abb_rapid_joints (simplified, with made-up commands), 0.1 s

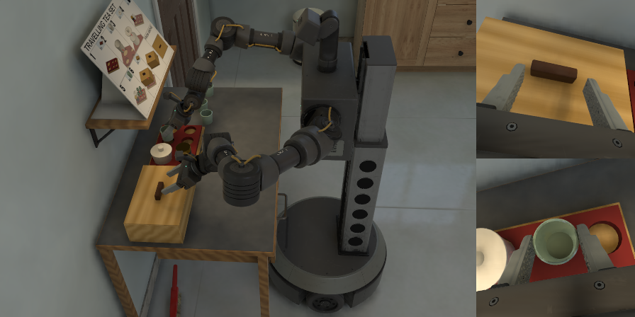R joints 104 2 -113 87 -65 -25 -5, 667 -28 844, 65 0 -76, 0 -100 0, 51. L joints 116 56 -118 132 -57 -46 -23, 572 332 914, 82 0 -57, 1 -100 0, 72. Torso joints 584. Base. Camera 147 1449 2083, 12 -72 -68, -99 -10 -6
T_ROB_R: MoveAbsJ [104.3,1.7,-112.7,86.8,-64.9,-24.6,-5.3], v10, fine, tool0;
T_ROB_R: g_MoveTo 51.1;
T_ROB_L: MoveAbsJ [115.6,55.9,-117.7,132.3,-57.1,-46.1,-23.1], v10, fine, tool0;
T_ROB_L: g_MoveTo 72.1;
Set_torso [584.0];
Set_base [0.0,0.0,0.0];

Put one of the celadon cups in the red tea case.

T_ROB_R: MoveAbsJ [104.1,1.4,-112.9,86.4,-64.4,-24.7,-5.6], v30, fine, tool0;
T_ROB_R: g_MoveTo 48.6;
Set_base [0.1,0.0,0.0];
